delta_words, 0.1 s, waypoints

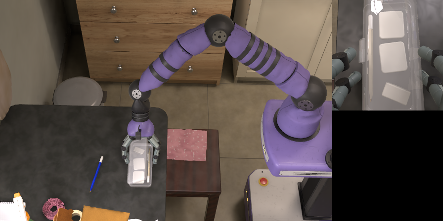R -75 1494 861, 1 85 -53, -100 2 2, 80, tips 19 -48 147, 18 48 147, -18 48 147, -18 -47 147. Camera 1521, 1 81 58, 100 -1 0

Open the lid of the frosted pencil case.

R up 2 tipaway 5 tipright 6 close 2t500500500i500498501m500499500r500500500
